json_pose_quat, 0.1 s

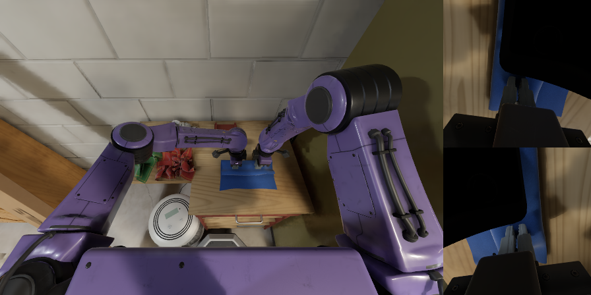R 477 -180 885, -1 5 -100, 100 1 -1, 8. L 477 -68 886, 0 -5 -100, -100 0 0, 8. Base. Head 0 54. Camera 123 0 1532, 58 0 -81, 0 -100 0
{"right": {"position": [0.477, -0.180, 0.885], "rotation": [0.020, -0.704, -0.709, -0.013], "gripper": 0.008}, "left": {"position": [0.477, -0.068, 0.886], "rotation": [0.017, 0.706, -0.708, 0.019], "gripper": 0.008}, "base": [0.000, 0.000, 0.000], "head": [-0.001, 0.949]}

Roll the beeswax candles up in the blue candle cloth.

{"right": {"position": [0.488, -0.180, 0.884], "rotation": [0.020, -0.704, -0.709, -0.014], "gripper": 0.009}, "left": {"position": [0.488, -0.068, 0.885], "rotation": [0.017, 0.705, -0.708, 0.020], "gripper": 0.009}, "head": [-0.001, 0.946]}
